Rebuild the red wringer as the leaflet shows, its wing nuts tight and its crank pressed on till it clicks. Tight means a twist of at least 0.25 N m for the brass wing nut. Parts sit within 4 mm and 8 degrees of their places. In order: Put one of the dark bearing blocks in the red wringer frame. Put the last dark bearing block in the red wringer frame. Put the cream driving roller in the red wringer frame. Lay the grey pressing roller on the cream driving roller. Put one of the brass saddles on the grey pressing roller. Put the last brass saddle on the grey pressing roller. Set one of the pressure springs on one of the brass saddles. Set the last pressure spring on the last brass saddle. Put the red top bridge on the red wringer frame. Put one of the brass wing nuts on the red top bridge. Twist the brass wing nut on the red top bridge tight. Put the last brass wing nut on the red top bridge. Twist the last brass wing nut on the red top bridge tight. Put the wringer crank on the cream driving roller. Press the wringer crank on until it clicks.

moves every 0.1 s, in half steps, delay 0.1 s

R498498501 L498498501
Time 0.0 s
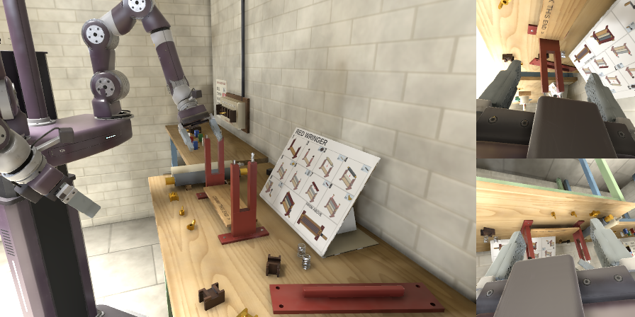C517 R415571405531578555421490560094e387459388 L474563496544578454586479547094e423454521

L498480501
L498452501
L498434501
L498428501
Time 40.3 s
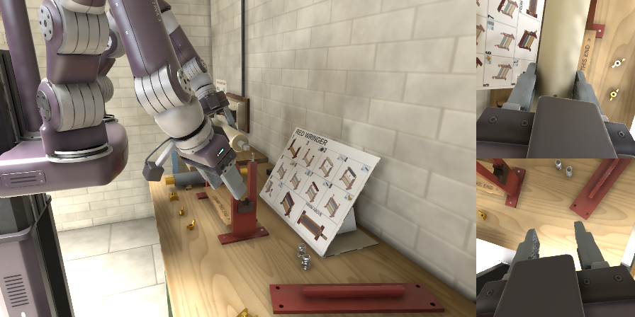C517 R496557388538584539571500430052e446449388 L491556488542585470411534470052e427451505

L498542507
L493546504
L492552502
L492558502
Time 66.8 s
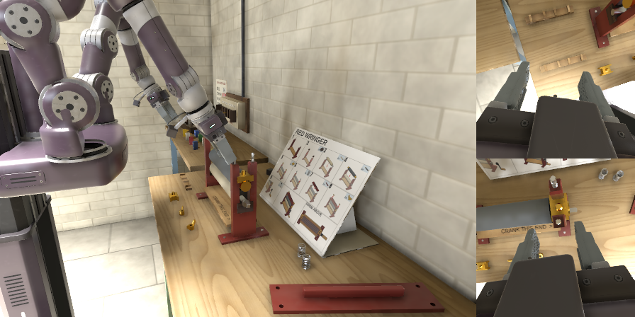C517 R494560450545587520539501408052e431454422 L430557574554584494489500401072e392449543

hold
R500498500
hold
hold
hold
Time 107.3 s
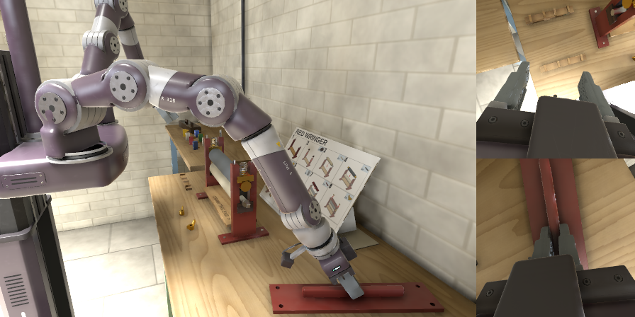C517 R563617389556583500501500400014e490512398 L431557574554584494489500401072e391449543

R478408511501486498500
R458394515501482498500
R448392520499476498500
R443394526499472498500
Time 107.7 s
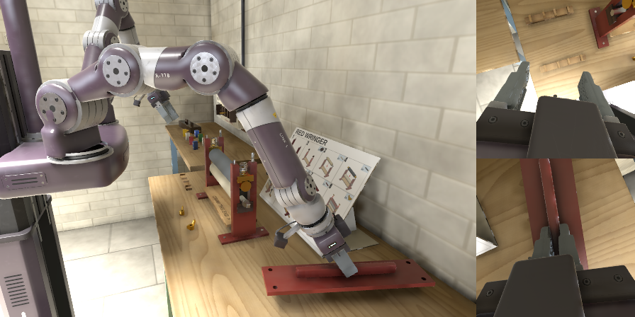C517 R557600391555583507512500401014e485491397 L431557574554584494489500401072e391449543

R440402531499470498500
R440406535499466498500
R435408541501462498500
R435414542501464498500
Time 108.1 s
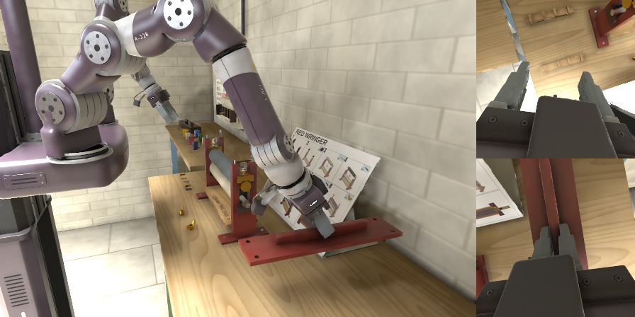C517 R544581399552583520536500407014e475472398 L431557574554584494489500401072e391449543

R438418544501464498500
R437420546499460498500
R439426548499462498500
R442428549501462498500
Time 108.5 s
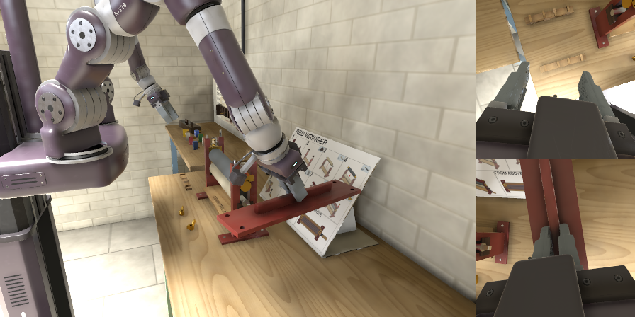C517 R531565408544583534561500421014e464459401 L431557574554584494489500401072e391449543

R441430553501460498500
R441432553501462498500
R440436556502462499500
R441438560502460499500
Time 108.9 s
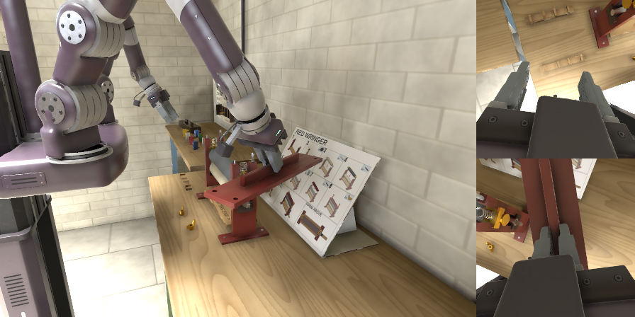C517 R518552420533583545580500441014e454450405 L431557574554584494489500401072e391449543

R443440561501462498500
R444442565501462498500
R443444567502460499500
R443446574502460499500
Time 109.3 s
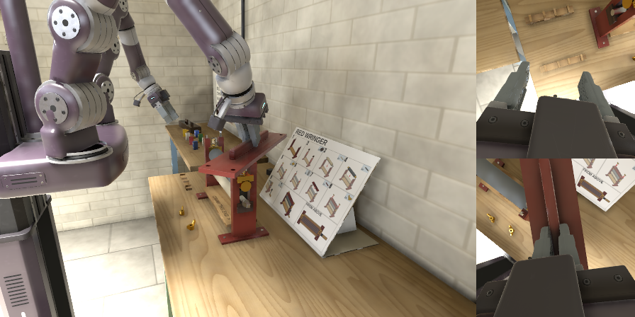C517 R507541433518584552594500466014e445445411 L431557574554584494489500401072e391449543

R446448579504462499500
R448450585504462499500
R448454591502462499500
R454464597502464499500
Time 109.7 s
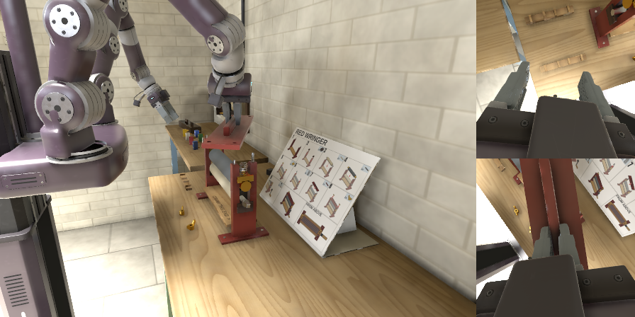C517 R496532451503583555600501494014e439443416 L431557574554584494489500401072e392449543

R460474604504466499500
R471488605504470499500
R482502606502472499500
R493520596502476499500
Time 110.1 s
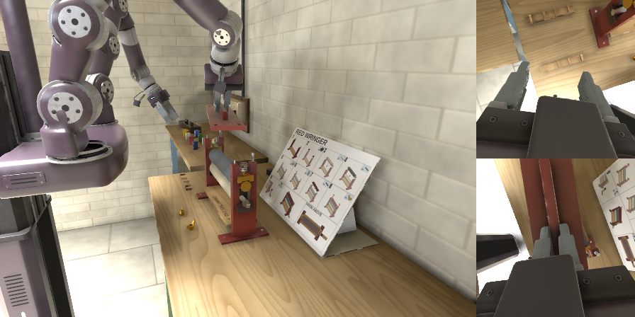C517 R490530471491583554599500516014e440443422 L431557574554584494489500401072e392449543

R505538584504482499500
R509550564504488499500
R510552541502492499500
R506546521502496499500
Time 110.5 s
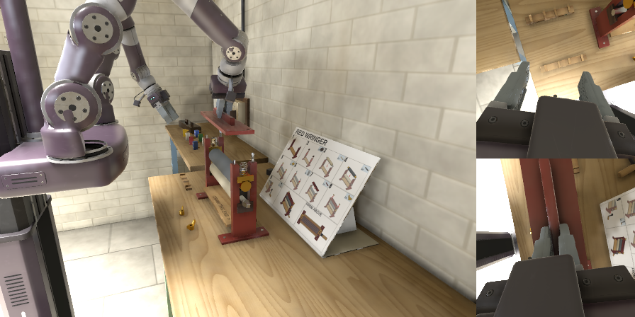C517 R491541491482583553595501531014e452452435 L431557575554584494489500401072e391449543

R504536507502498499500
R502520499
R501504498
hold
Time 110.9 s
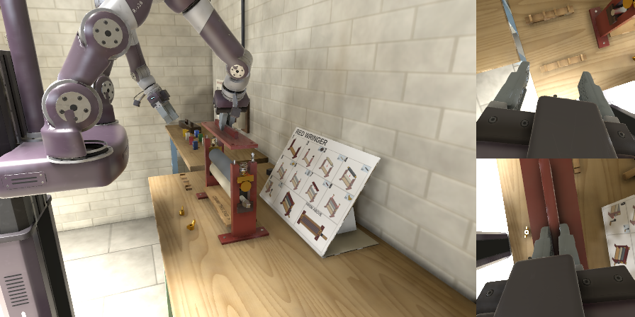C517 R492549493481583553595500533014e456455437 L431557574554584494489500401072e391449543

hold
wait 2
R498494494
hold
R498492494
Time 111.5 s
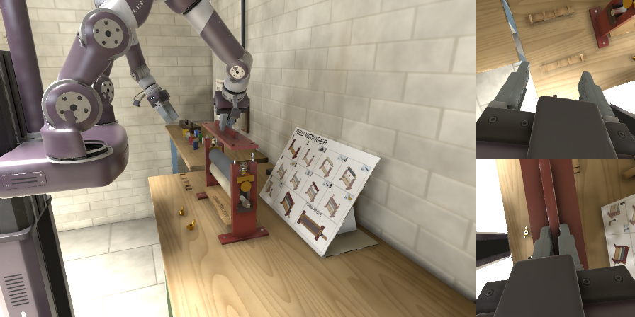C517 R492549493482583553595500533014e456455437 L431557574554584493489499401072e391449543

R498492494
hold
hold
R500502494501498498500
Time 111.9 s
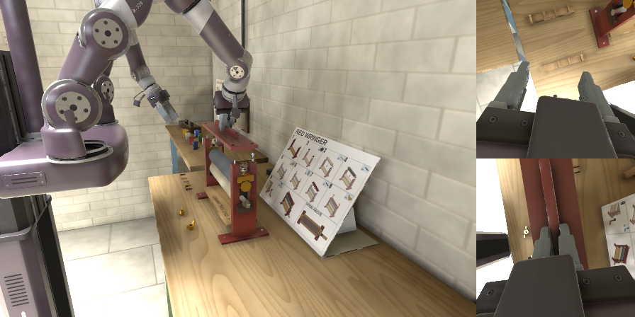C517 R492548493482583553595500533014e456455437 L431557574554584493489499401072e391449543

R502510491
R500510492501500498500
R500506494
hold
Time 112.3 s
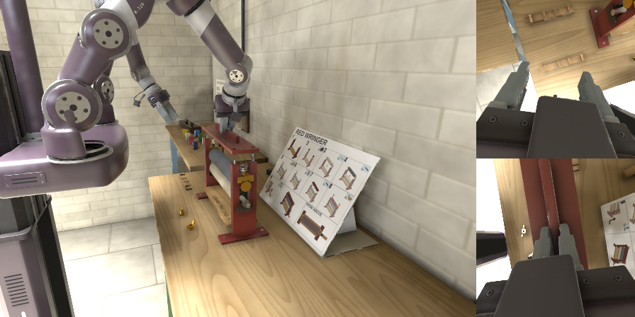C517 R492552492483583553594498533014e457456437 L431557574554584493489499401072e391449543

hold
hold
R497498497
R497502497
R497504497
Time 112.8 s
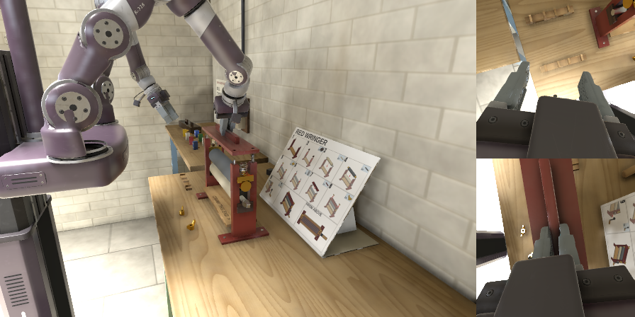C517 R492552492483583553594498533014e457456438 L431557574554584494489499401072e391449543

R499502496
R499504496
R499506496
R499508496
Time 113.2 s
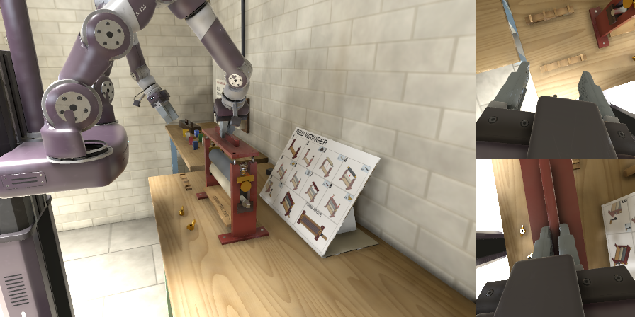C517 R492555492483583553594499533014e458457438 L431557574554584494489499401072e391449543

R499506496
R499504496
R499504496
R499504496
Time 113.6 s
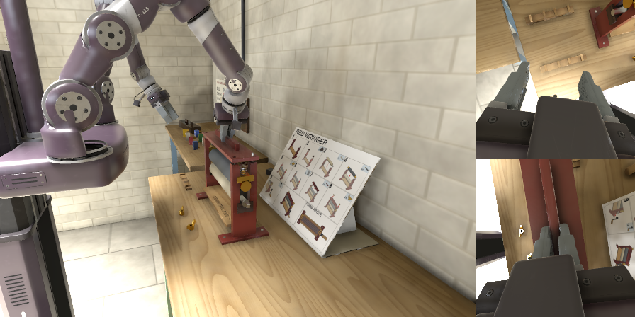C517 R492557492483583553594498533014e460459439 L431557574554584494489499401072e391449543

R499504496
R499502496
R499500496
hold
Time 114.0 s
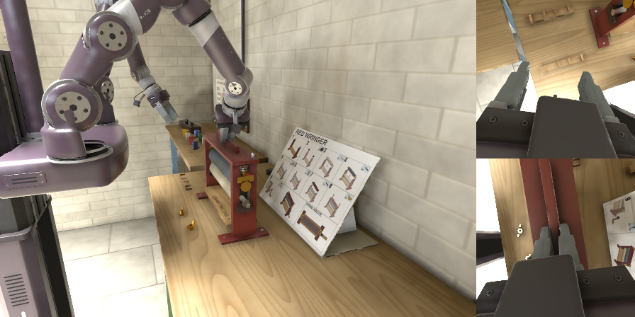C517 R492559492483583553594499533014e461460440 L431557574554584494489499401072e391449543

hold
R497500497500500500526
hold
hold
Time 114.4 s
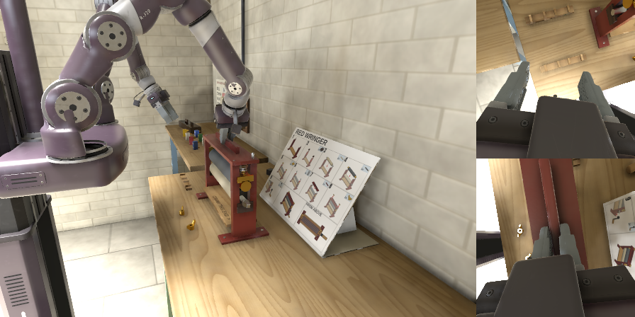C517 R492559492483583553594499533040e461460440 L430557574554584494489500401072e391449543

hold
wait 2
R501478489 L509504481499496502468
R504456480500502500500 L519514461495492504500
R507438467500508500500 L533524442491488505500
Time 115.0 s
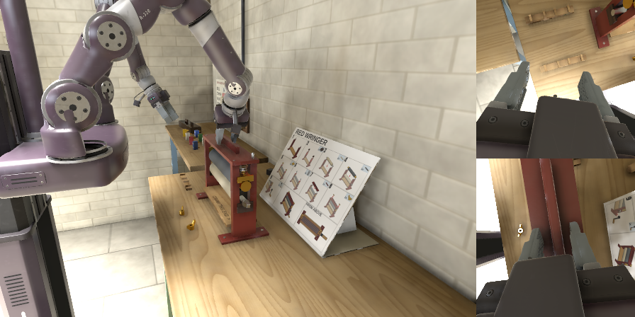C517 R492556491483583553594498533040e459457438 L432558572553585494491498400048e393449542

R508430456500514500500 L539532434488482508500e537508491
R508430437500520500500e474478475 L540536432484476509500e539514484
R507436420500524500500 L537538430481470508500
R505452405500530500500 L532536432481468508500
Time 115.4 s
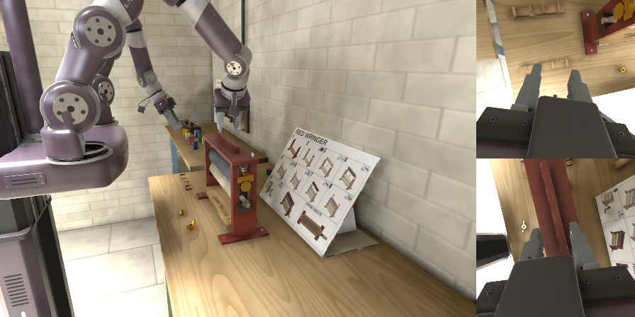C517 R494543481489583555598499522040e449449428 L440566559549587493506488401040e402451540

R503470399498534501500 L525534436481470508500
R502486397499536502500 L522532441481470506500
R503496399499536502500 L521530446481470506500
R504504401498538501500 L520528448480468508500
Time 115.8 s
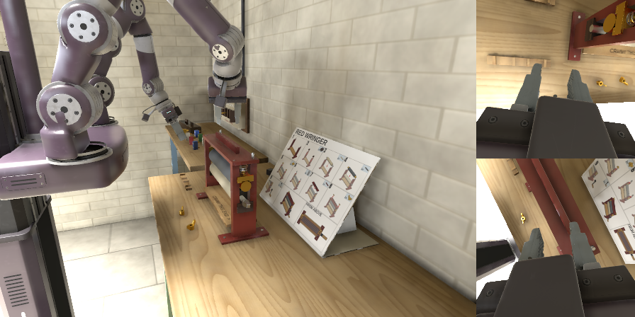C517 R495537459503583556600499496040e441444418 L446573547546589492529476407040e411455538

R504512403498538501500 L516528449480470508500
R504516403498538501500 L512528450481470508500
R502520403496536501500 L511526453482470510500
R501526399496538501500 L509524453483468512500
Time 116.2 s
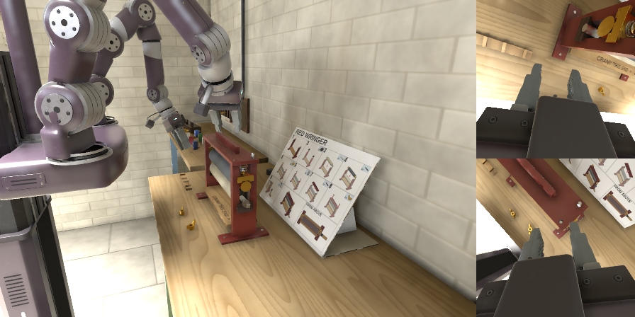C517 R496539439518583553595499469040e437442412 L450580536542590489551467421040e420459535

R500528398499538502500 L509524453485470513500
R502532395499536502500 L509524453488470514500
R502534395498534501500 L507526454488470516500
R500536398498530501500 L505526455490470516500
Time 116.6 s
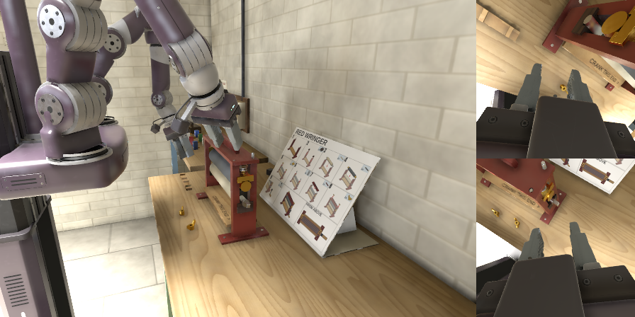C517 R496546417530583547584500446040e438444404 L452585527534593488571466438040e428463529

R499538400496526501500 L503526455490468516500
R499536408496520501500 L501526456493468517500
R500530416498514501500 L501526454495470518500
R498524432498510501500 L500526452498470520500
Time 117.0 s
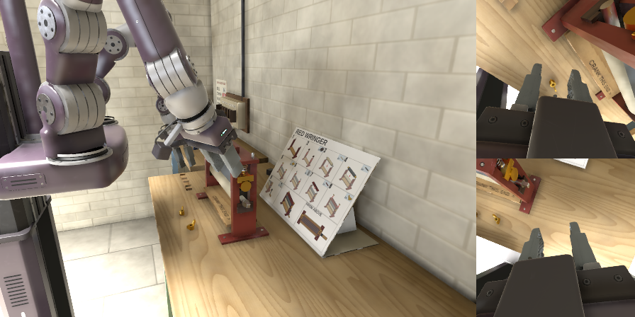C517 R496553397537584541574500432040e443448394 L453591517525596490587473459040e437467520

R496518445 L500528450498470520500
R497510470 L499532448499470519500
L497534442501470518500
L493538435503472518500
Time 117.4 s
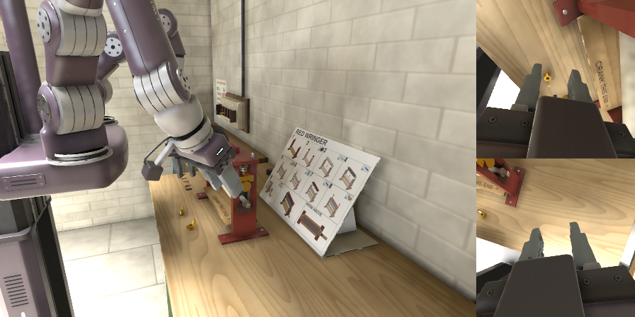C517 R496557387538584539572500430040e445450389 L454598506512599494597487480040e444472507

L491540434505474517500
L488540439506480513500
L486536448504486507500
L487532462501492504500
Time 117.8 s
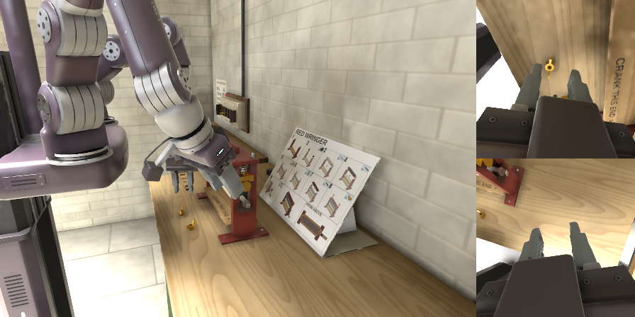C517 R496557387538584539571500430040e445450389 L452607492501600500600499497040e449481491

L492524480
L495514491
hold
hold
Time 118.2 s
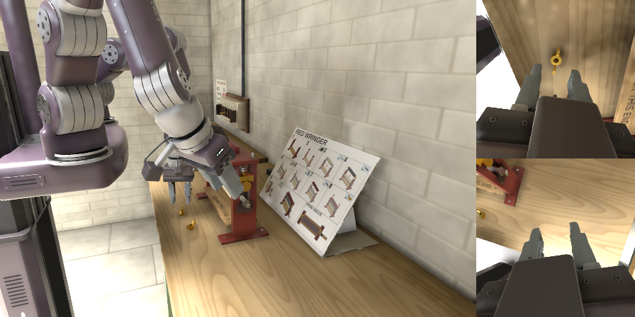C517 R496557388538584539571500430040e444450389 L451611488499600500600501500040e450484488

hold
hold
hold
R497498505
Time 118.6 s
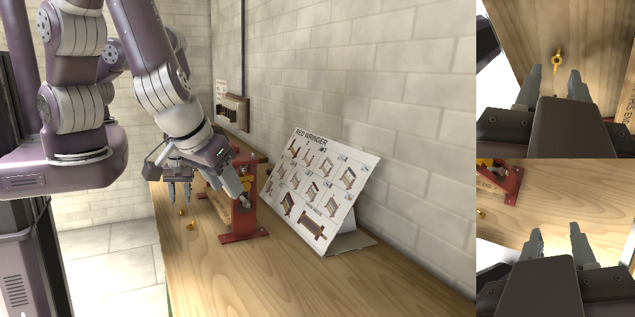C517 R496557387538584539571500430040e445450389 L451611488500600500600500500040e450484488

hold
hold
hold
L497514505
L498528507
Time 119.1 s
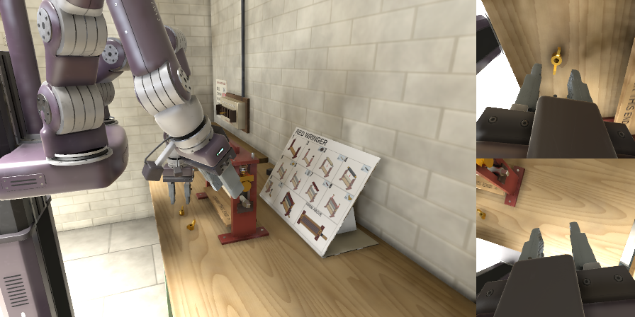C517 R496557388538584539571500430040e444450390 L451612488500600500600500500040e450485488

L500532506
L500528506
L499524504
R496498501 L498518501
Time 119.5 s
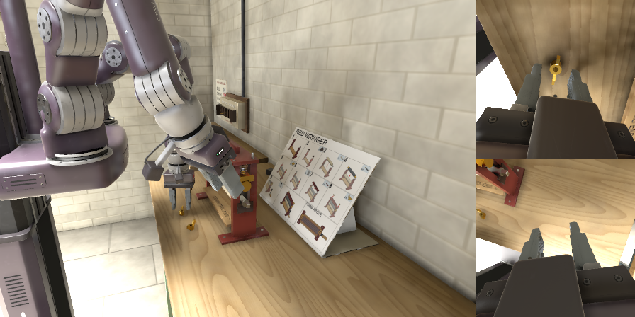C517 R496557388538584539571500430040e444450390 L451618489499600500600501500040e453492489

L496514501
L498510501
hold
hold
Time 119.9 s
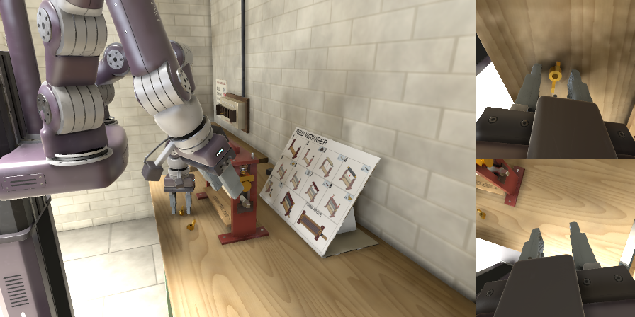C517 R496557388538584539571500430040e444450389 L451621489500600500600500500040e454494488

hold
L496500501500500500468
hold
L498498501
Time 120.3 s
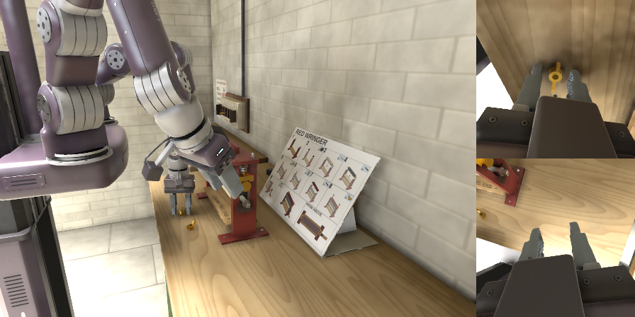C517 R496557388538584539571500430040e444450389 L451622489500600500600500500017e454495488

hold
L499486502
L499468502
L499444502500502500500
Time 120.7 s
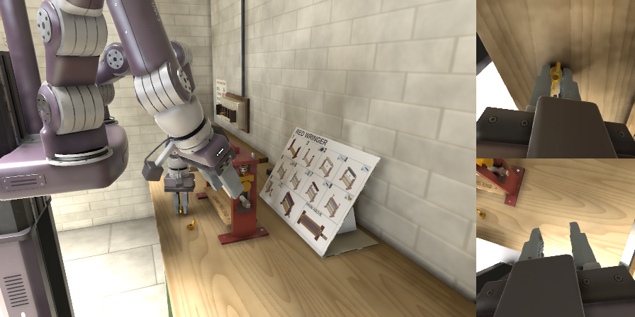C517 R496557388538584539571500430040e444450389 L451618489500600500600500500017e453491489

L502426506500506500500
L505412509500508500500
L508402514500512500500
L512398517501514502500
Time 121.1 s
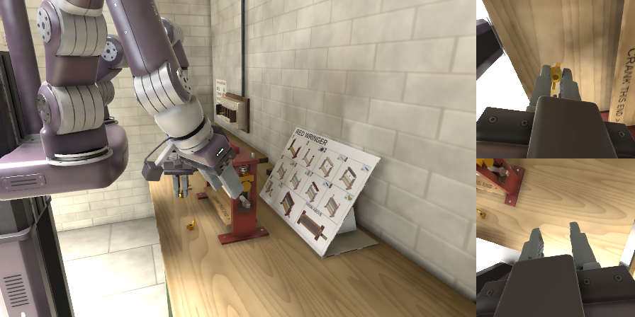C517 R496557388538584539571500430040e445450389 L452601491501600500600499494017e445474492

L515398523501516502500
L518398526501516502500
L522400531500518500500
L527402536500518500500
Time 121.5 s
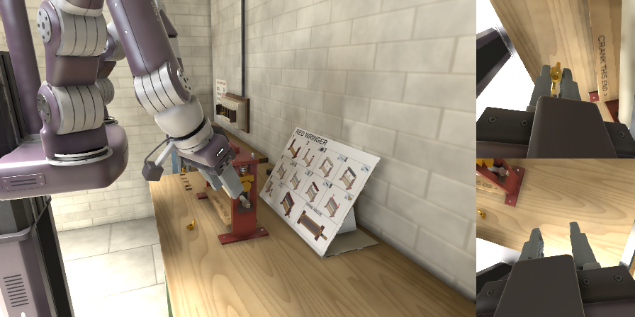C517 R496557388538584539571500430040e445450389 L456579496500600500598499482017e431457498

L529406541501518502500
L535412548501518502500
L541418554500518500500
L546426563502516499500
